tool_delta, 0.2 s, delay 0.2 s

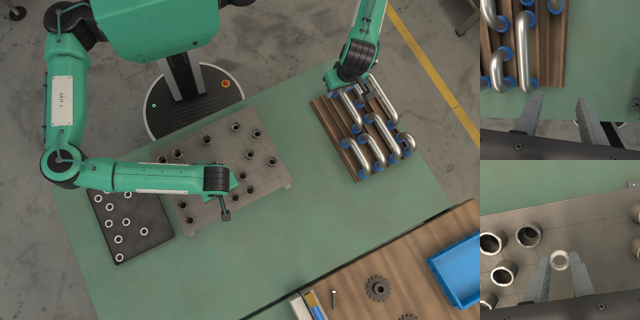R -73 1105 165, -1 100 0, -90 -1 -44, 24. L 290 1005 465, 0 100 0, -95 0 -31, 42. Base. Camera 2081, -1 97 24, 100 1 0

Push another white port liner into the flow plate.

R527417502500501500494 L500500500 B500500500
